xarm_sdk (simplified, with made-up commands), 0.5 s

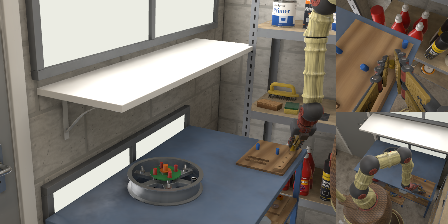R 368 -405 59, 25 -59 -76, -92 -39 -1, 11. Base. Camera 172 1495 819, 36 -87 -32, -92 -39 2
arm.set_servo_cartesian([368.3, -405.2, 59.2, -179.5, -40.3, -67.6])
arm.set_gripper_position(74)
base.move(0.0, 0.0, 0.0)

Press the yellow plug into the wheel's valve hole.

arm.set_servo_cartesian([371.8, -399.1, 79.3, -179.6, -40.3, -67.1])
arm.set_gripper_position(46)
base.move(0.0, 0.2, 0.0)
